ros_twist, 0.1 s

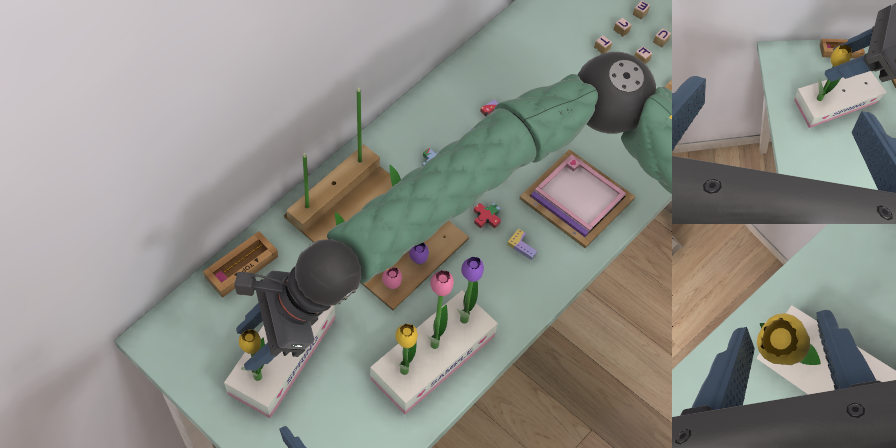R 646 467 968, 22 55 -81, 93 -36 1, 48. L 460 578 1106, 86 -6 -50, -11 -99 -7, 110. Base. Camera 23 700 2390, 43 -27 -86, -57 -82 -3

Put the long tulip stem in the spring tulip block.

right_twist: {linear: {x: -0.024, y: -0.058, z: 0.089}, angular: {x: 0.00, y: 0.00, z: 0.00}}
right_gripper: {position: 0.048}
left_twist: {linear: {x: 0.000, y: 0.000, z: 0.000}, angular: {x: 0.00, y: 0.00, z: 0.00}}
left_gripper: {position: 0.110}
cmd_vel: {linear: {x: 0.000, y: 0.000}, angular: {z: 0.00}}
